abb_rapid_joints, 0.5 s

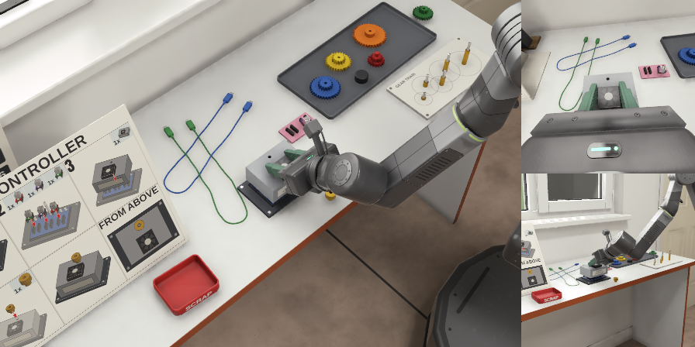R joints -46 45 97 -91 43 -49, 586 331 822, 80 -14 -58, -17 -99 0, 39. Torso joints 305. Camera 64 1062 1980, 37 -47 -80, -79 -61 0
MoveAbsJ [-46.2,44.6,97.4,-90.5,42.7,-48.8], vmax, fine, tool0;
g_MoveTo 39.0;
Set_torso [304.6];

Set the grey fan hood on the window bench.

MoveAbsJ [-42.2,32.8,107.7,-93.8,38.6,-51.0], vmax, fine, tool0;
g_MoveTo 0.5;
